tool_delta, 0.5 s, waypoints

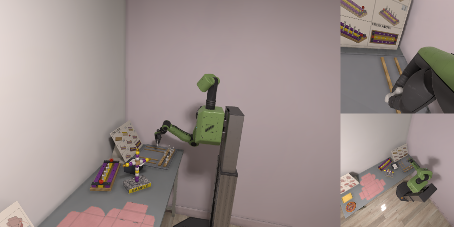R -69 758 1750, 1 100 0, -57 0 82, 0, tips 15 35 124, 16 55 125, 7 45 63, -10 42 56. Base. Camera 895, 2 26 96, 100 -6 0

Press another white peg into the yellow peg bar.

R502501500500500501500t501510497i501490496m500500500r500500501 B512501607
